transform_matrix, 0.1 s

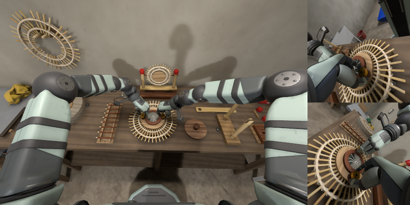R 505 -53 80, 0 -1 -100, 37 93 -1, 15, tips 13 21 105, 12 60 105, 5 37 62, -8 34 55. L 511 58 77, 0 0 -100, 49 87 -1, 16, tips 12 -20 104, 13 -59 105, 5 -36 62, -8 -34 55. Base. Head 0 50. Camera 133 -1 648, 63 0 -77, 0 -100 0
right matrix: -0.928 0.374 -0.003 0.505 0.374 0.928 -0.008 -0.053 0.000 -0.009 -1.000 0.080; gripper: 0.015; thumb: 0.013 0.021 0.105; index: 0.012 0.060 0.105; middle: 0.005 0.037 0.062; ring: -0.008 0.034 0.055
left matrix: -0.874 0.486 -0.004 0.511 0.486 0.874 -0.005 0.058 0.001 -0.006 -1.000 0.077; gripper: 0.016; thumb: 0.012 -0.020 0.104; index: 0.013 -0.059 0.105; middle: 0.005 -0.036 0.062; ring: -0.008 -0.034 0.055
base: 0.000 0.000 0.000
head: -0.001 0.879

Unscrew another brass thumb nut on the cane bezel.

right matrix: -0.639 0.769 0.001 0.506 0.769 0.639 -0.006 -0.053 -0.005 -0.003 -1.000 0.080; gripper: 0.009; thumb: 0.013 0.025 0.105; index: 0.012 0.056 0.105
left matrix: -0.535 0.845 -0.012 0.509 0.845 0.535 0.000 0.059 0.006 -0.010 -1.000 0.076; gripper: 0.011; thumb: 0.012 -0.023 0.104; index: 0.013 -0.055 0.105
